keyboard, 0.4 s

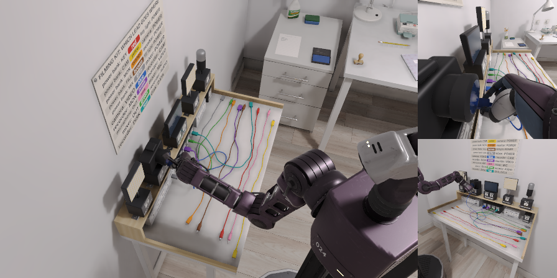R -135 1107 763, -62 76 22, 50 16 85, 5, tips 9 28 104, 14 55 106, 6 38 52, -9 37 47, -19 35 42. Base. Camera 2048, 0 78 62, 100 0 0

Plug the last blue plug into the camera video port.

> z3 thumb -7 -17 4 index -1 20 5
